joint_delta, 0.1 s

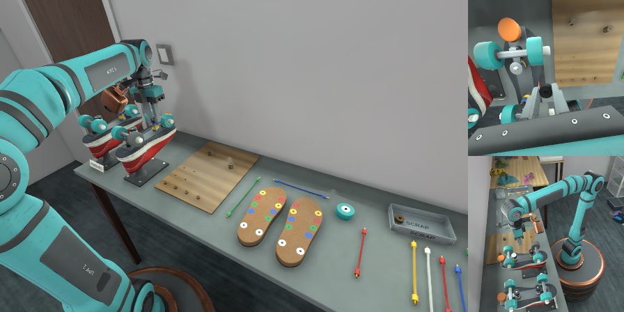R joints -15 -12 103 0 89 -164, 518 119 1041, 0 0 -100, -3 -100 0, 24. Camera -88 -463 1413, 74 33 -59, 37 -93 -5

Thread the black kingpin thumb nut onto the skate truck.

R468548422500531472476
